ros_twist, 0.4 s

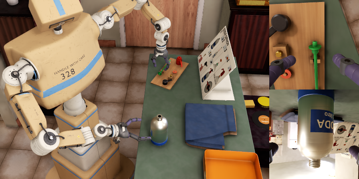R 439 58 132, 50 79 -35, -84 54 2, 110, tips 0 -64 146, 0 63 147. L 207 569 81, 0 -1 -100, -99 -10 0, 56, tips 0 37 146, 0 -36 147. Base. Camera 1022 -728 1326, -45 57 -69, 80 60 -4

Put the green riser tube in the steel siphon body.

right_twist: {linear: {x: 0.002, y: 0.011, z: 0.000}, angular: {x: 0.00, y: -0.02, z: -0.02}}
right_gripper: {position: 0.111}
right_thumb: {thumb_x: 0.000, thumb_y: 0.000, thumb_z: 0.000}
right_index: {index_x: 0.000, index_y: 0.000, index_z: 0.000}
left_twist: {linear: {x: 0.000, y: 0.002, z: -0.014}, angular: {x: 0.00, y: 0.00, z: 0.00}}
left_gripper: {position: 0.057}
left_thumb: {thumb_x: 0.000, thumb_y: 0.000, thumb_z: 0.000}
left_index: {index_x: 0.000, index_y: 0.000, index_z: 0.000}
cmd_vel: {linear: {x: 0.000, y: 0.000}, angular: {z: 0.000}}
